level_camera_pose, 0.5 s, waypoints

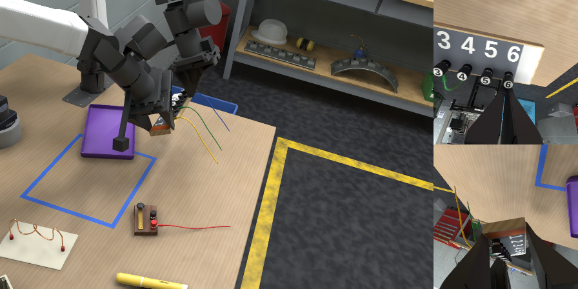R -24 534 728, 48 76 44, -87 45 17, 49. L 30 516 858, 49 86 -15, 23 4 97, 3. Camera 654, 11 60 79, 98 -18 0
R494633432548576544413545517049 L508629465549586485523504597003

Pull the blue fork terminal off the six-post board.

R492635432541580544409540511039 L514625463555582482523505597000
